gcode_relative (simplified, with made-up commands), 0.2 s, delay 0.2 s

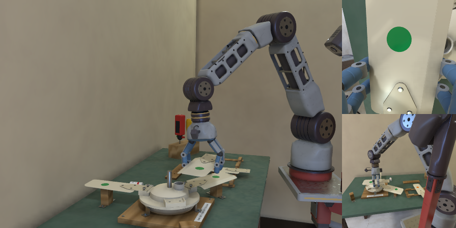R 717 317 954, -9 2 -100, 97 -21 -9, 76, tips 18 -42 148, 18 50 147, -18 48 147, -18 -44 148. Base. Camera 702 1385 1264, 11 -99 -13, -99 -11 0

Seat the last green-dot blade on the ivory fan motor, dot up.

G91 G1 X9.8 Y47.3 Z-5.4 A0.2 B0.5 C7.8 S61.5
